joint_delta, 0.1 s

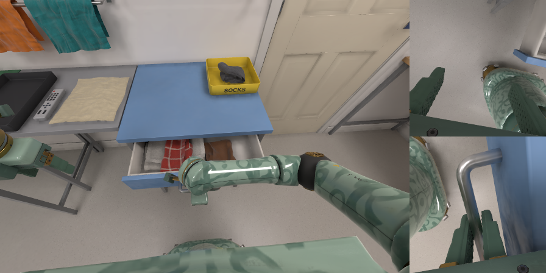R joints 54 14 -87 110 77 -118 41, 334 0 713, 11 1 -99, 99 0 11, 12. L joints 117 89 -109 136 116 -101 78, 358 364 914, 8 0 -100, 0 -100 0, 80. Torso joints 258. Base. Head -5 55. Camera 171 -7 1281, 57 -5 -82, -9 -100 0

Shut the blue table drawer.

R504500494491432512493488 L500499500498500501499500 B500500500
